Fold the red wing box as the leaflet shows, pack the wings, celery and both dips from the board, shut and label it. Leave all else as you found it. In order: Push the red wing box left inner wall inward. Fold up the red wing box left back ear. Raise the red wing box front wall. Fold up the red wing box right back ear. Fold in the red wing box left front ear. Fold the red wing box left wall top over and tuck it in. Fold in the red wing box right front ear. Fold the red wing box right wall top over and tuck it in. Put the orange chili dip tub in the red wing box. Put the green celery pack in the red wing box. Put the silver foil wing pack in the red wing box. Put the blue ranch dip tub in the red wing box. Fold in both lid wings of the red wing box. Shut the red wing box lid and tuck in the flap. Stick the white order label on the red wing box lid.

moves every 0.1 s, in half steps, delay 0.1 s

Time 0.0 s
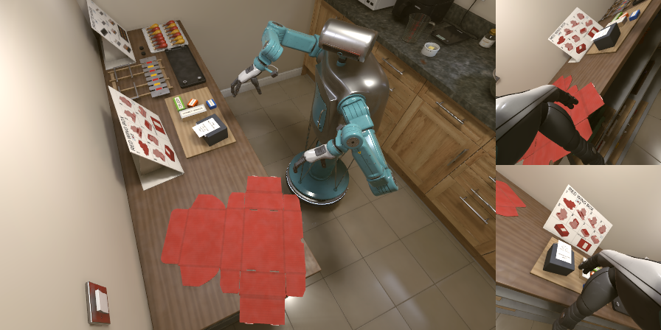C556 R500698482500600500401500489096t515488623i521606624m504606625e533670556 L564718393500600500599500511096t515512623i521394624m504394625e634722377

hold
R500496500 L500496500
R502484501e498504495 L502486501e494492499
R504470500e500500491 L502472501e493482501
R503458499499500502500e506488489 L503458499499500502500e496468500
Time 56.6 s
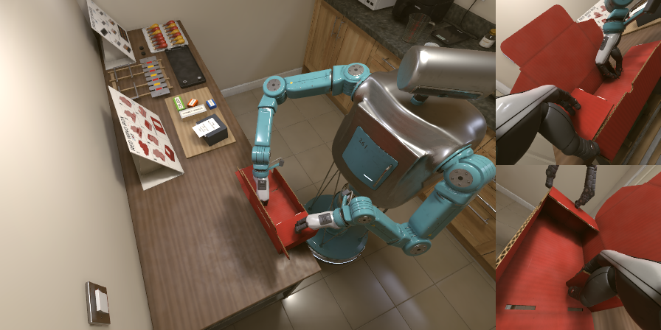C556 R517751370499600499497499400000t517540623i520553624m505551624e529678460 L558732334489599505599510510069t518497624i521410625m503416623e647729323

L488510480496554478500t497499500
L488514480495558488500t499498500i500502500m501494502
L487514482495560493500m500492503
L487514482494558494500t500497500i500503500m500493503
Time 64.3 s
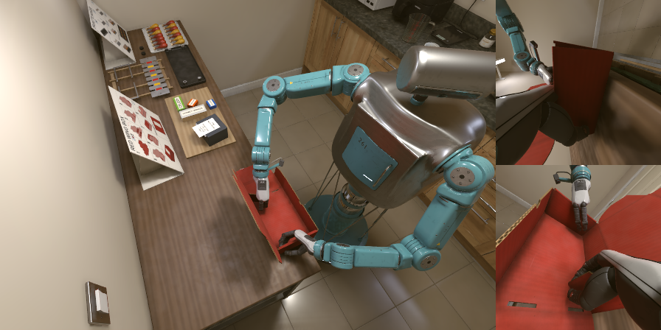C556 R518751370500600499497499400012t516536622i521561624m504564624e529678460 L537747319434572480538509408015t515467623i521438624m504437626e645722310

Rt498484503i500510502 Lt500504501
R501526507t498483503i500510502 L501506498501502498500t500505501i500496501m500497500
R500498509t497482503m500505502 L505476503505498482500t500509500i500491500m500492500e480492494
R500464509t498479503i501512502m500508502 L511440508511494463500t500514500i500486500m500487500
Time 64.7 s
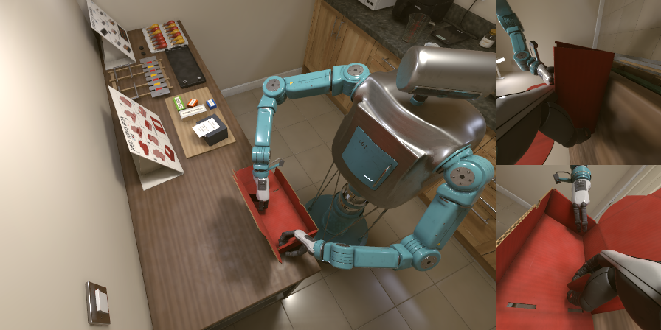C556 R518750370500600499498499400021t515530624i521567625m504566625e529678460 L538747319436574480538508408024t515472624i521434625m504433625e645722310

R500430504t499486500i501508500m500508500e492458514 L513416514514490453500t500517500i500483500m500484500
R502414505500498500500t501503499i500499499m500501499 L513418518515486451500t500517500i500484500m500484500
R508424520501494503500t502504499i500500499m500503499 L501438532516480457500
R514442537500490504500t501498499i500505499m500507499 L485462549521474461500
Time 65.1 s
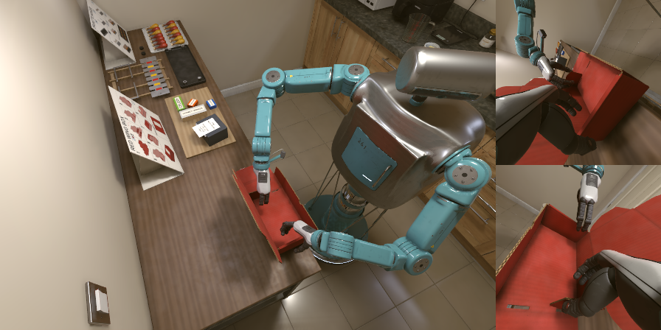C556 R518736372500600500498500400042t514516625i521574626m504573626e528670464 L541731323465593485548504413063t515492624i521414625m504414625e633715305

R520462560500484504500t501490500i500512500m500513500 L476480562523466465500
R526478575499480506500t500485500i500516500m500516500 L472494565521462468500e450486534
R531492582499480506500t500483500i500517500m500517500 L473520556518460475500e471490521
R532500585499478506500t501485500i500514501m500518500 L474548540515458481500e488498510
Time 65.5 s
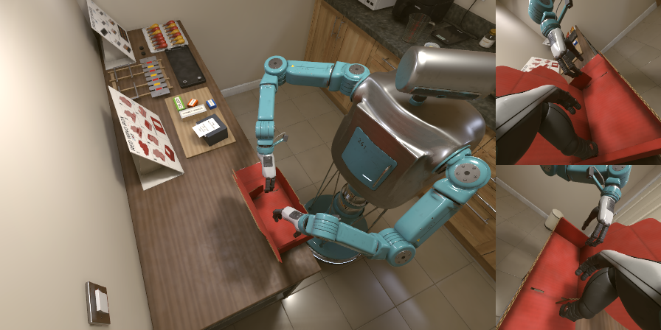C556 R522728385495600499511499401068t515506625i521589626m504589626e530666477 L537728336492600495569502428069t515495624i521411625m504411625e620711311

R533504588499478506500t500485498i500514499m501515500 L483572523508470489500e506510506
R532504589498478508500 L493586510505486496500e517512498
R532502589498478508500 L499582502503494499500e520512497
R531502587499478506500 L501570498
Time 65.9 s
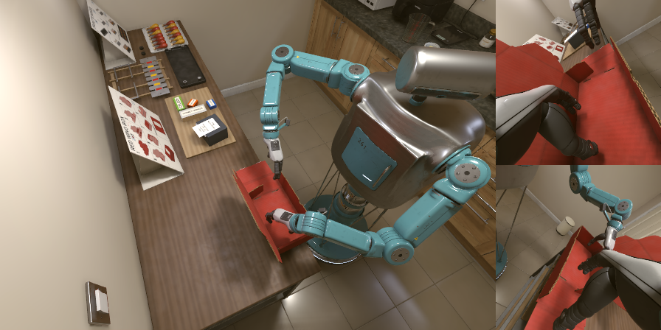C556 R529729404489599496526499404096t515489623i521604625m504606626e539665495 L534743340501600500581499442069t515495624i521411625m504411625e620711312

R531504587499478506500 L500554500
R530510580501478507500 L500540500
R520546543500486504500 L502524501
R509584500 L504524497
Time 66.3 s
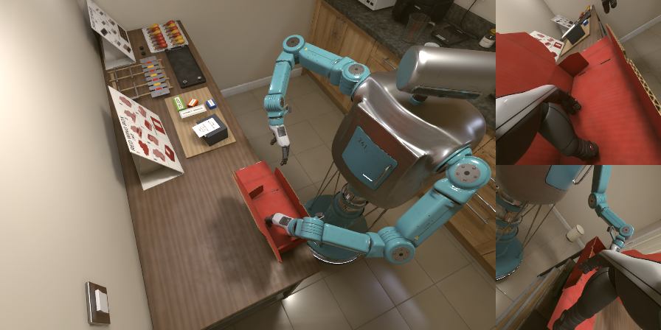C556 R535730422484598493541500409096t515488623i521604625m505606626e551663509 L534751341499600500582501443069t514496624i521411625m504413625e622713313

R501592480 Lt501499501m501497501
R495574479 L504524497
R468542476 Li499499500m500496501
R438514467e464508458 Lm500495501
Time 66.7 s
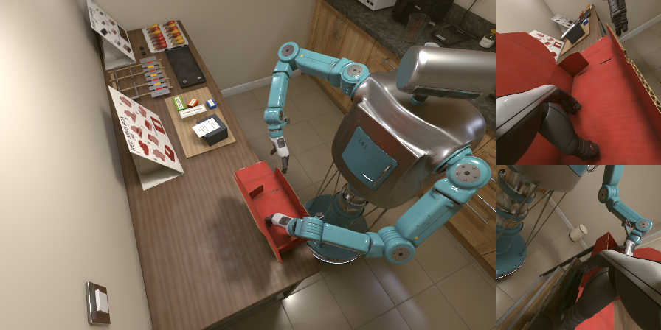C556 R535747418485599493542500409096t515488623i521604625m505606626e548668505 L534751341500600500582500443070t515497624i522411625m504413625e621713313

R430502453
R439500440 Lt501498500m500494501
R463500428m498500499
R490500420 Li500499500m500493501
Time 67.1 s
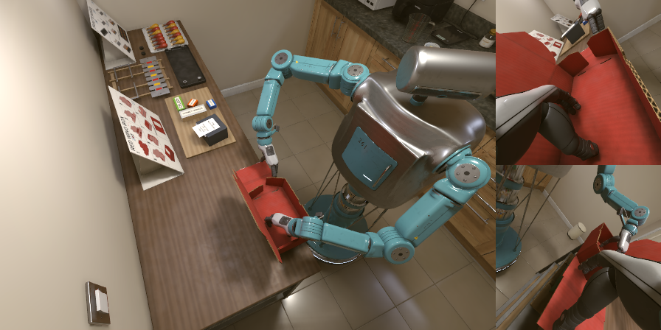C556 R523748408485599493542500409096t515488623i521604625m505606626e540670495 L534751341500600500582500443070t515497624i521411625m504413625e621713313

R516500423
R533500434m499502500e476498451 Lt501497501m500493502
R539502453 Lm500492502
R534494466
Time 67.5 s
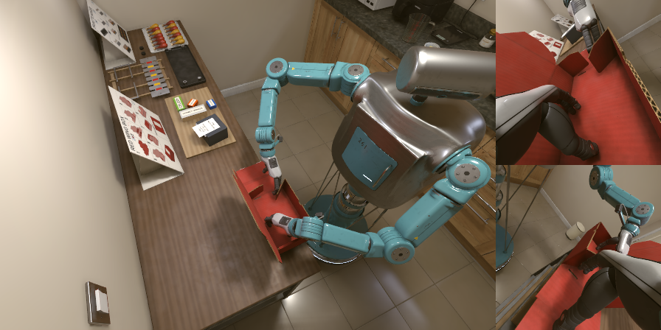C556 R527748393485599493542500409096t515488623i521604625m503606625e533672482 L534751340500600500582500442070t515496624i521410625m504413625e621714313

R510462478i500503499m501500500
R484426487 Lm499491501
R480412508496502498500i500503499 Li500501500
R487420534489504494500 Lm499490501
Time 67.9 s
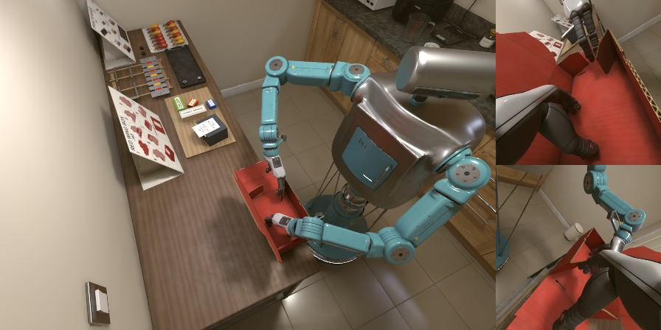C556 R528737389484598492541499409096t515488623i521606624m504607625e532669480 L534751340499600500582500442070t515496625i521410625m504412625e621714313

R487460568480506487500 Lt500497500
R482500593473510483500i500499500
R478524601469512481500 Lt500498500
R477530603467512480500
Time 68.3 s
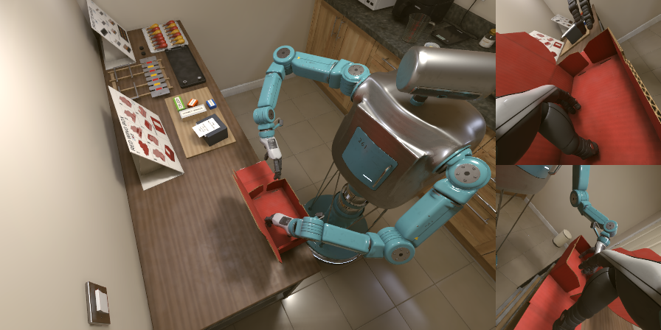C556 R526730404493597477535481408096t515488623i521606624m504607625e541667497 L534751340499600500582501442070t515496625i521411625m504411625e621714313

R476530605466512482500
R477528599470512484500
R481520569479510489500
R487512536485506494500
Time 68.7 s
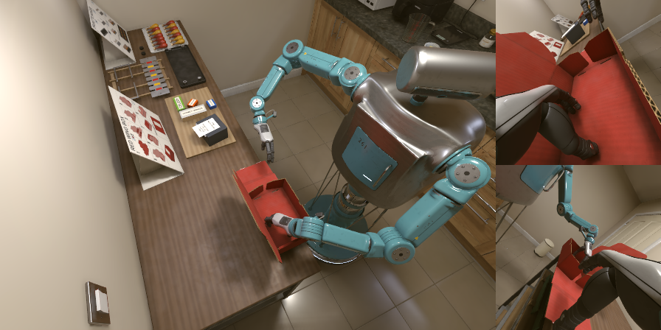C556 R522736425502590457523457413096t515488623i521606624m504607625e553669510 L534751340499600500582501443070t515496624i521411625m504411625e622714313

R491508520491502495500
R493508521493502496500
R492508523493502496500
R493510526494502494500 Lt500497500
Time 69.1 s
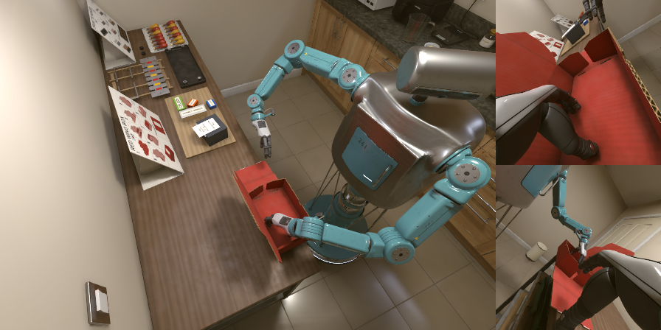C556 R521737430503587450520450415096t515488623i521606624m504607625e555670512 L534751340499600500582501443071t515496624i521411625m504410625e621714313

R492510523492504494500 Lm500493501
R493512526491504495500
R490528544486506492500
R485548562481508490500 Lm500494501
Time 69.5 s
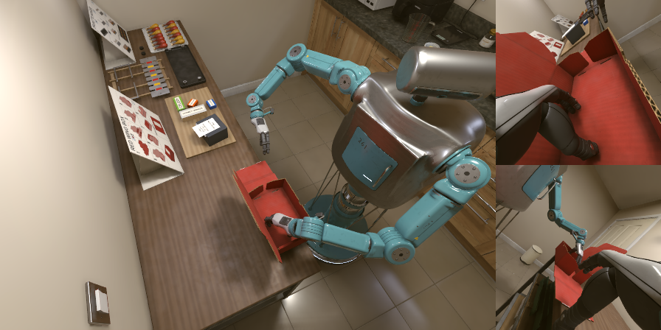C556 R519739436505583444516444419096t515488623i521606624m504607625e559675513 L534751340499600500582501443071t515496624i521411625m504409625e622714313

R490576549482508491500e530600478
R496592516e526610460
R501572498e517578464
R498530495 Lm500495501
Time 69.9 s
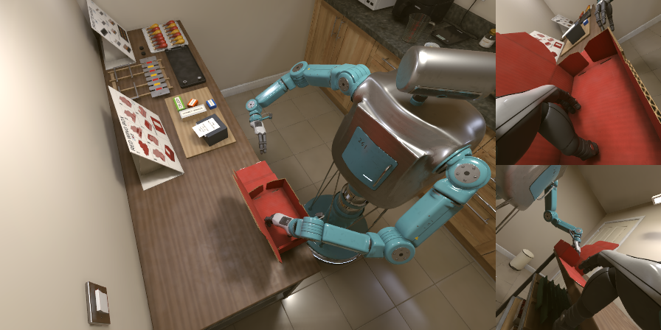C556 R519755444507576436509435424096t515488623i521606624m504607625e565694509 L534751340499600500582501443071t515496624i521411625m504410625e622714313

hold
hold
hold
hold
R498502499 Lt500496501m500496501
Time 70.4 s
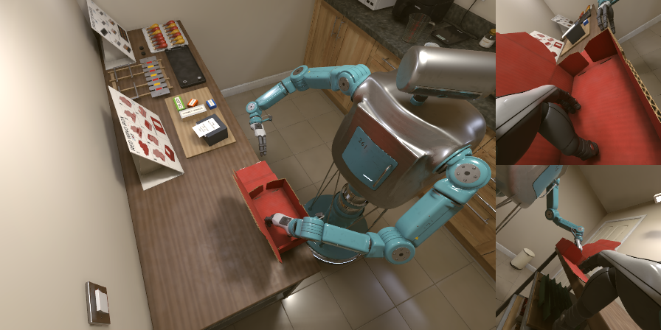C556 R519756443507577436509436424096t515488623i521606624m504607625e566698507 L534751340499600500582501443071t515496624i521411625m504410625e622713313

hold
hold
hold
hold
Lm499496501
Lt499496500
Lm499497501
hold
hold
Lm500497501
Lt500495500
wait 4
Lm500497502
hold
Lt500494501m501498502
hold
hold
Lm500498501
hold
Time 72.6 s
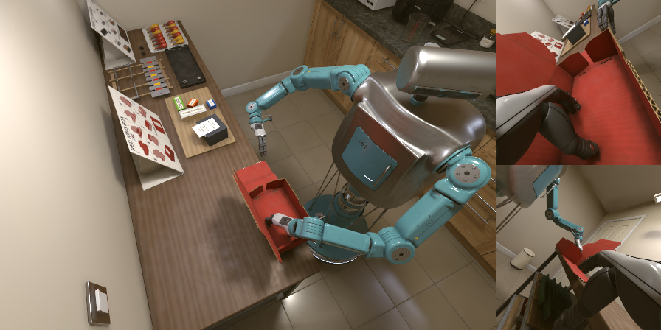C556 R519756443507577436509436424096t515488623i521606624m504607625e566698507 L534751340499600500582501443071t515496625i521411625m504410626e622714313

Lm500498500
hold
Lt499493500
hold
hold
hold
Lm500499501
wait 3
R498526499e502526483 Lm500500501
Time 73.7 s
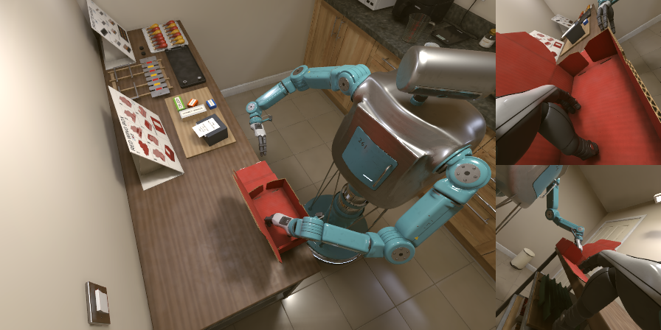C556 R519756443507577436509436424096t515488623i521606624m504607625e566698507 L534751340499600500582501443071t515496624i521411625m504410625e621713313

R496552498e505550462
R498556499e502552458
R500544496
R511528472
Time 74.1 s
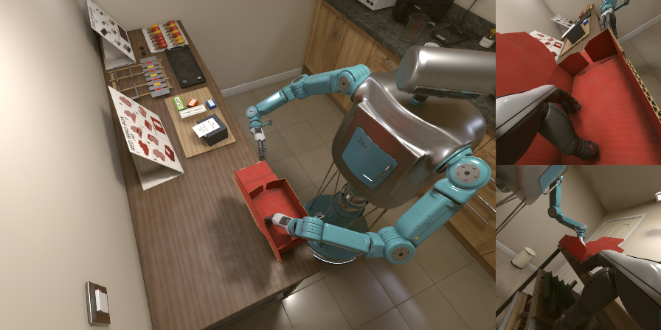C556 R519765443507577436509436424096t515488623i521606624m504607625e567705501 L534751340499600500582501443071t515496624i521411625m504410625e622713313

R518506449t500502501i500498501m500497500 Lt500492501
R515470458503498499500 Lm500500502
R505438478503494499500t500504501i500496501m500498500e513476532
R497426485504490500500t500504501i500496501m500501500
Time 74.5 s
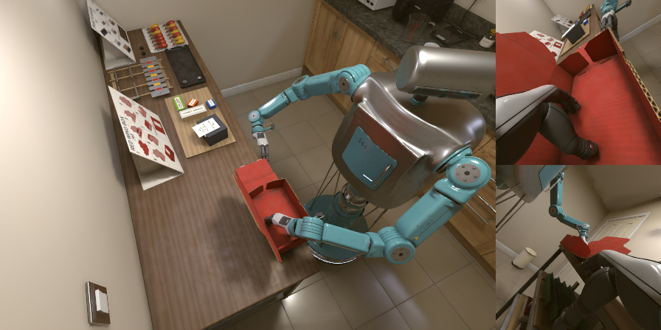C556 R522763436508577437510437423096t515489624i521604625m504604625e569707501 L534751340499600500582501443071t515496625i521411625m504410625e621713313

R491426479504486500500t500510503i500493502m500498501 Lm500500501
R482430470502484501500t501517503i500489502m500495500
R478436461500482500500t501517503i500489502m500495500 Lt500492500
R478440452501482498500t501521501i500487501m500494500
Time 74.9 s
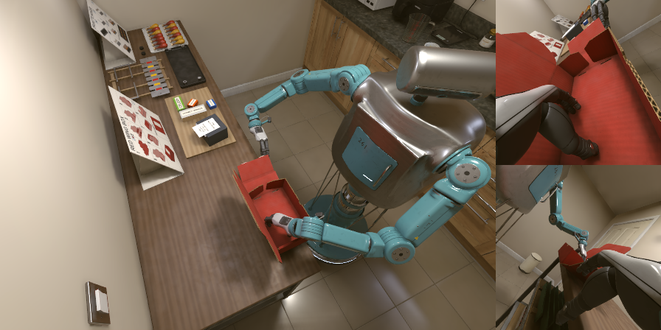C556 R520748431514579440518439423077t515503627i521593627m504598626e566701505 L534751341499600500582501443071t515496625i521411625m504410626e622714313

R479444446501482498500t500516499i500490500m500495500
R481450442500482500500t500513498i500491500m500495500 Lt500491500
R483454439500484500500t500507498i500494499m500497500
R486458433498486499500t499490498i500500498m500490499
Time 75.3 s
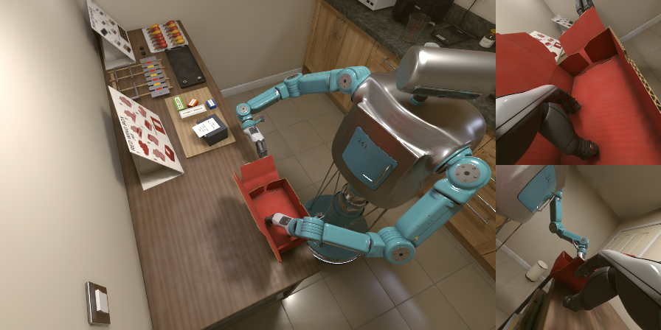C556 R517736420522579443528439426048t516523626i521581627m505591626e557700498 L534751340499600500582501443071t515496624i521411625m504410625e622714313

R488464430498490499500t499487499i500503498m499490499 Lm500501501
R490470429500494500500t499483499i500509499m499498500e470500459
R496476427t500496500i500501500m499497500e475500462
R505482428t500496500i500503500m500504500e484506466
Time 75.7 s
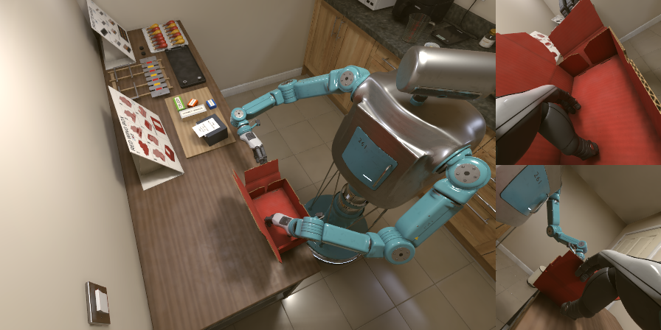C556 R515728405526579444533439428059t515509625i521585626m504582625e550701488 L534751340499600500582501443071t515496624i521411625m504410625e622714313

R511490429498500499500t500501500i500499500m500501500e490510468 Lm500501500
R512506431493500496500m500503500
R508520434488500493500t500502500i500498500m500499500 Lt500491500
R505520448488502493500
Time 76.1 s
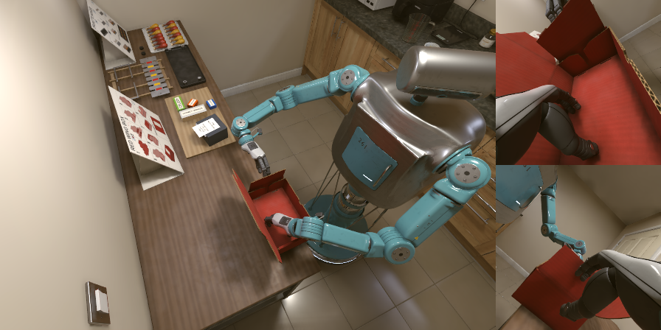C556 R518727390527577442532436431059t515509625i521584626m504583625e547703479 L534751340499600500582500443071t515496624i521411625m504410625e621713313

R505514464490502497500t501508500i500496500m500496500 Lt500490500
R507512470t501517498i500491499m500493499 Lm501502501
R505514469t501519497i499490499m500492499
R499520468512500504500t500497500i500502500m500501500
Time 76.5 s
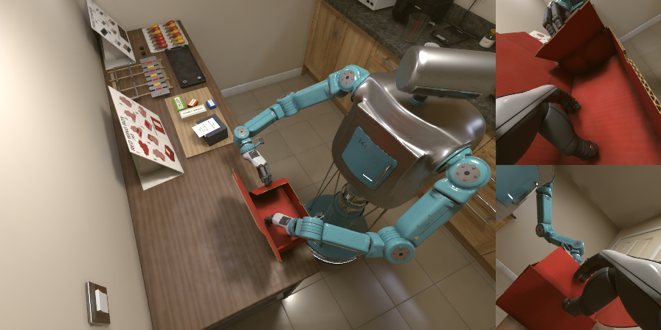C556 R520729382529572437531431435040t516521624i521576625m504577625e548708473 L534751340499600500582501443071t515496624i521411625m504410625e621713313

R496524469526500511500t499490501
R496526473536500517500t498487502i500508501m500504501
R496524478542500518500t499492501 Lm500503501
R494526481544502519500t499496500i500501500
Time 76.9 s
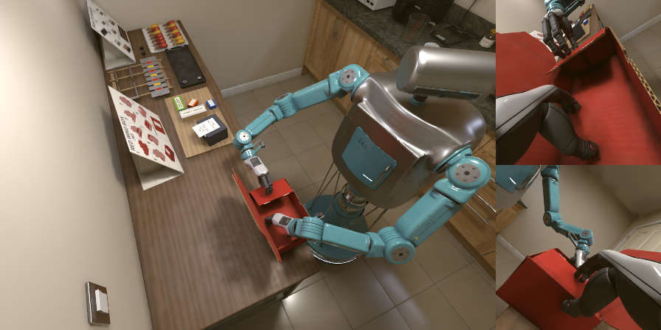C556 R519734377522585452536448423051t515514625i521580626m504579625e545706469 L534751340499600500582501443071t515496624i521411625m504410625e622713313

R493528483543502521500t500502500i500497500m500498501 Lm500503502
R489528487536502522500t500506499i500498500m500499500 Lt500490501
R485528490525500520500t501510499i500496500m500498500
R483528493516500520500e490486490 Lm500503501
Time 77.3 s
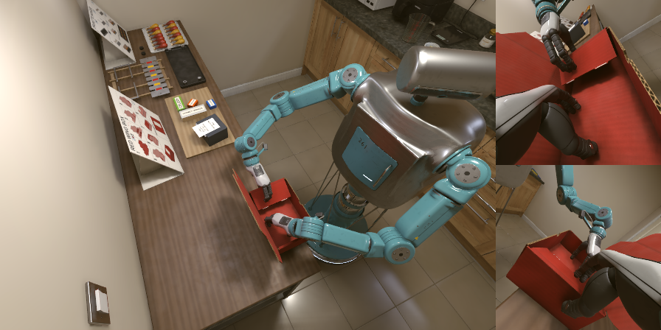C556 R517739375507597478541477412049t515515624i521579626m504579625e540700465 L534751340499600500582501443068t515494624i521411625m504411626e622714313

R483526493514502521500t500506499i500496499m500497499
R484522496509502521500t499506499i500496499m500496499 Lt500494500
R487516495507502522500i499495500 Lt500495500
R486514497505502521500m500498500
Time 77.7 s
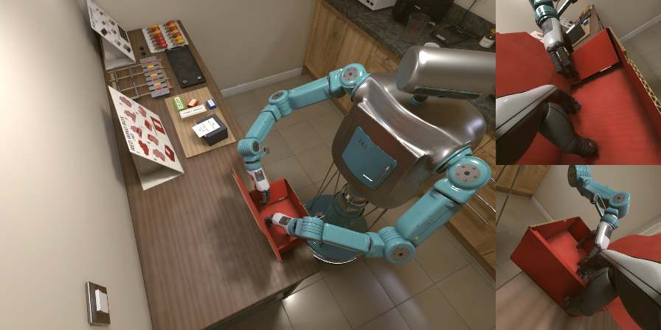C556 R514744374492599487543491410040t516521624i522577625m504576624e538698463 L534751341499600500582501443066t515492625i521411625m504411626e621713313

R488512498505502521500t499504500m500498500 Lt500496500m501502500
R488512498505504521500t500504500i500495499m500498500 Lt500497500
R487512500505504521500t500504500i500495499m500498500
R487510500503502520500t500504500i500494499m500498500 Lt500498500
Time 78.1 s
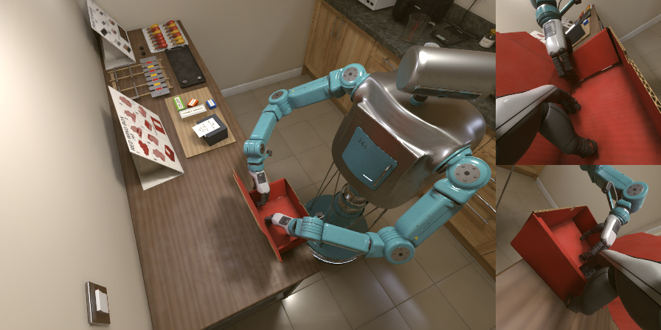C556 R511746374477597490541501409035t515524624i521574625m504573624e538697464 L534751341499600500582501443067t515493624i521411625m504411625e621713313

R489506499501502519500t500505499m500497500 Lm500502500
R493504501500502518500t500505499 Lt500499501
R496504503497500514500t500505499i500495499m500497500
R498504504493500512500t500505499i500494499 Lt500500501
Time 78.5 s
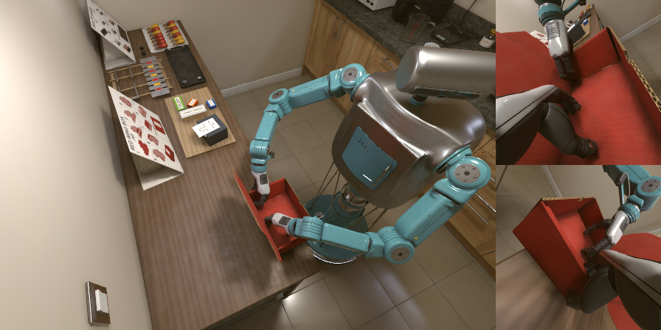C556 R510746374464593491540507408027t516529623i521571625m504570624e538698466 L534751341499600500582500443067t515493624i521411625m504411625e621713313

R498502504490498510500t500505499i500494499m500497500 Lm500501500
R498502504487496507500t500506499i500493499m500497500 Lt500501500
R495502504483494502500t500507499i499492499m500496499
R494502506482492500500t500508498i499490498m500496499 Lt500502500
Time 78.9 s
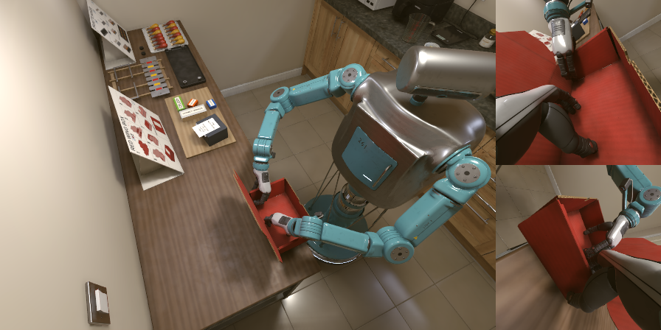C556 R509746375458589483541502409023t516531623i521570625m504569625e540699470 L533751341500600500582500443067t515493625i521411625m504411625e621713313

R494502506483490498500t501509498i499489498m500495499 Lm501500501
R495502504483490498500t501510498i500488498m500495499 Lt501503500
R494502506481492497500t501510497i500487497m500494498
R494502506481492497500t501512497i499486496m500493498
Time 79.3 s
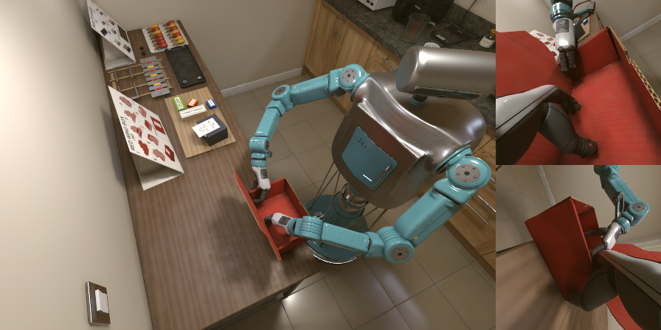C556 R509746375461586469547490413020t516533623i521569626m504567625e542700475 L533751341500600500582500443067t515493625i521411625m504412625e621713313

R493502505483490498500t501512496i499484495m500492497 Lt500504500
Rt501513496 Lm500499501
Ri500483495m501491497 Lt500505499
R497500501498500499500
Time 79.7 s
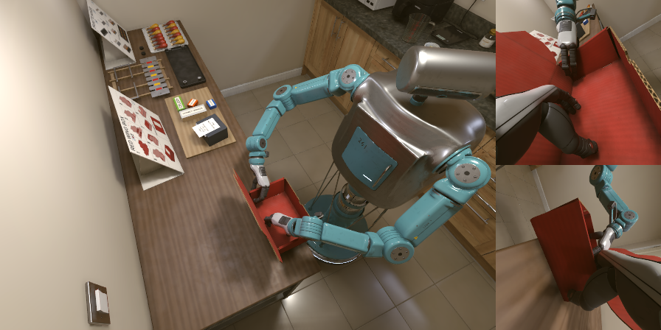C556 R509747376463584459551482416017t516535622i521568625m504567625e544702477 L533751341500600500582500443067t515494625i521411625m504412625e621713313

Rt501514495i499483495m500491497 Lm500498501
Rt501515495i499483495 Lt501505500
Rt501517494i499484494m500492497
R500500496512504499500 Lt501506500m500497501
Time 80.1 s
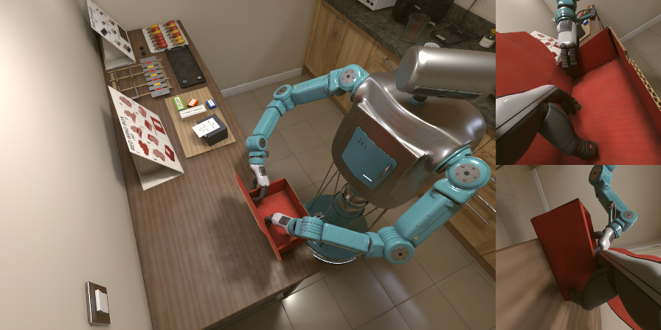C556 R509747376463583459551481416011t516537622i521563625m504563624e544702477 L533751341499600500582501443068t515494624i521411625m504412625e621713313

R503500490527512501500t501518493i499484494m501492497
R502500488535518503500t501519493 Lm500496501
R502500488537518504500
R500500491520510501500t502521491m500494498 Lt501506500
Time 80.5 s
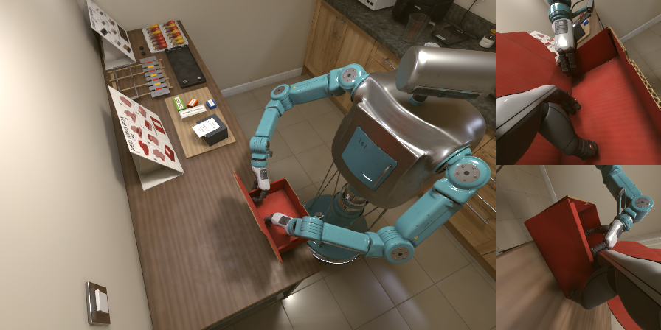C556 R509747376459589479543499410006t516538623i521559623m505559623e541699474 L533751341499600500582501443068t515495624i521411625m504412625e621713313

R501500494496498498500t502522491i499488496 Lm500495501
R501500498482492495500 Lt500506500
R500500500478490495500m500495499
R497502501477488497500t502523490i499488495m500494498 Lt499500501
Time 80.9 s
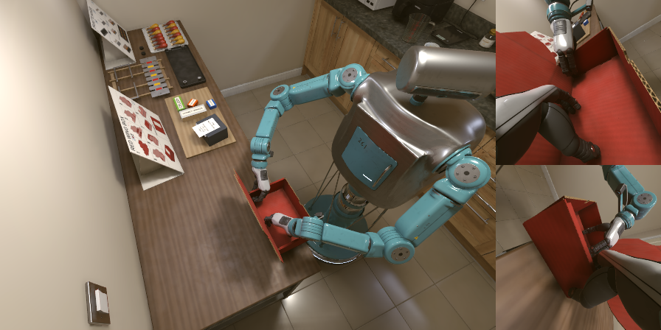C556 R509747376460589477544496410004t516539623i521557624m504558623e540698472 L534751341499600500582501443075t516501624i521411625m504410625e622714313

R497502501478490499500i499487495m500493498 Lt500497501i500501500m500499501
R497502501480490499500 Lt500490501i500504500m500502500
R497500501483490498500 Lt500484500i500507500m500504500
R498500499487494500500 Lt500477500i500510500m500507500
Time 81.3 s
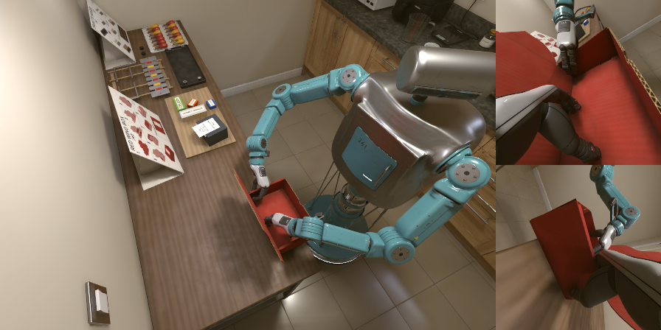C556 R509747376464585462550483415004t515540622i520558624m504559625e543700476 L534751341499600500582501443076t516502624i521413625m504410625e622714313

Rt502520491i500485494m500491496 Lt500479500
Lt500484500i500505500m500504500
Lt500491500i500501500m500499500
Lt500497500i500497500m500497500
R499502497500502509500 Lt500500501i500496500
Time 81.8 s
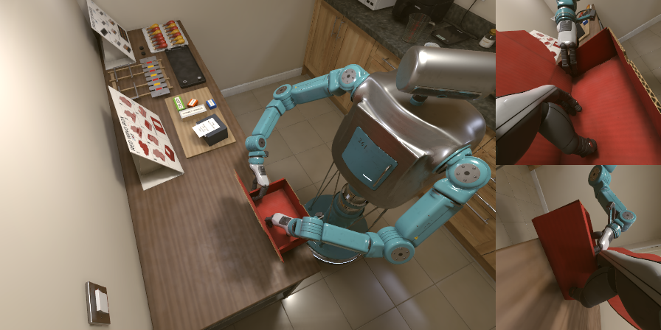C556 R509747376464583458552480417004t516540622i522558624m504559625e544701477 L534751341500600500582500443059t515491624i521418625m504416625e621713313

R502504496500506525500 Lt500501500i500495500m500497500
R505508496499508531500 Lt500502500
R505514496499508531500 Lt500502500i500496500
R504514497499506522500 Lt500503500
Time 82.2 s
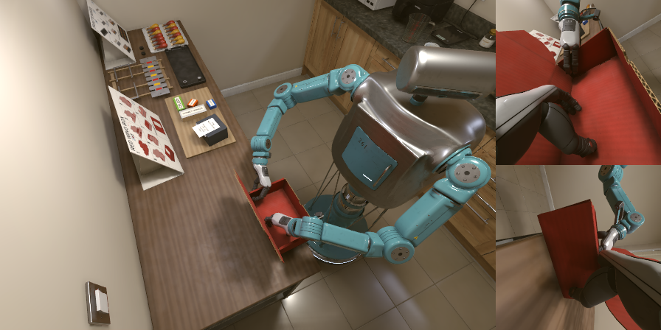C556 R509747376451577459551487415004t516540623i522558624m504559625e545701480 L534751341500600500582500442062t515491624i521416625m504413625e621713313

hold
R501516498
hold
Li500495501m500498501
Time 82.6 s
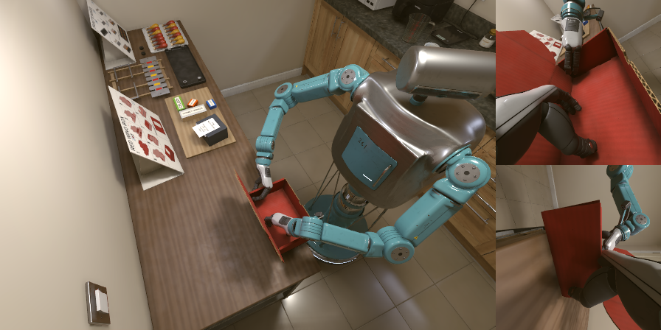C556 R509746376446574460550490414004t517540623i522558624m504559625e546702481 L534751341500600500582500442063t515492624i521416625m504412625e621713313

R501522498t499515494i498489496m501492496
R501530498t499512496i498492497m501494496 Li500495500
R500536500500502509500t500512496i499493498m501496498 Lt500503500
R500540500t501510496i499494498m500497498
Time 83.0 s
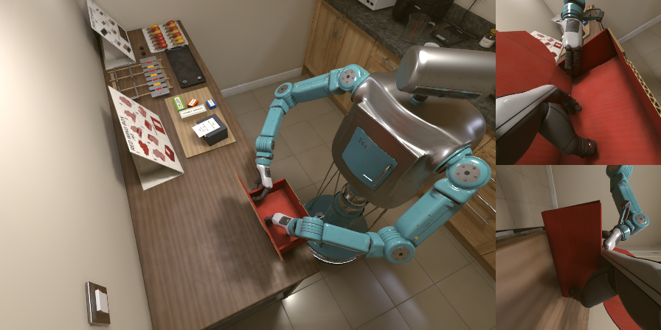C556 R509747376446574460549489414004t516539623i521558624m504559625e546702480 L534751341499600500582501442064t515492624i521415626m504411625e621713313

R500544500t501510497i500495498
R500546500t501509497m500497499
Rt501508497
Ri499496499
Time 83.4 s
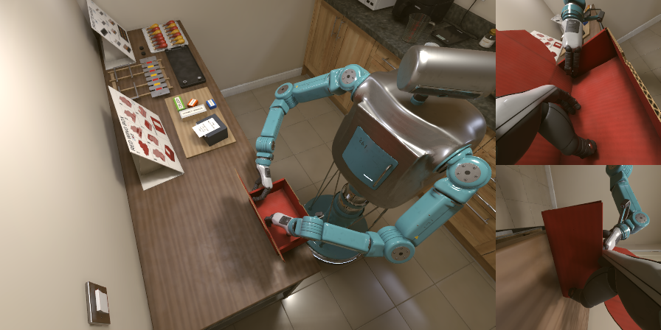C556 R509747376446574460549489413005t515539623i521558624m504559625e546702480 L534751341499600500582501443066t514492624i521411625m503412625e621713313

hold
Rt501508498m500498499
R499538502
R500530500
R500520500
